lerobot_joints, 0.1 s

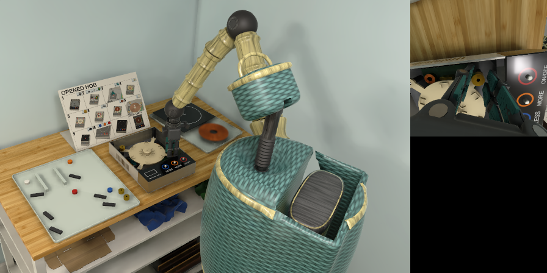R joints 143 27 -3 120 -48 -27 158, 602 -384 69, -1 0 -100, -73 69 0, 30. Torso joints 683. Base. Camera -215 926 1233, 37 -74 -57, -86 -50 10
{"j1.pos": 143.1, "j2.pos": 27.3, "j3.pos": -3.0, "j4.pos": 120.4, "j5.pos": -47.8, "j6.pos": -27.0, "j7.pos": 158.4, "grip.pos": 27, "t1.pos": 683.1, "forward.pos": 0.0, "left.pos": 0.0, "turn_left.pos": 0.0}

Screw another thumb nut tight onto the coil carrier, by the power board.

{"j1.pos": 143.1, "j2.pos": 27.0, "j3.pos": -2.9, "j4.pos": 120.4, "j5.pos": -47.8, "j6.pos": -27.0, "j7.pos": 158.4, "grip.pos": 34, "t1.pos": 683.2, "forward.pos": 0.0, "left.pos": 0.0, "turn_left.pos": 0.0}
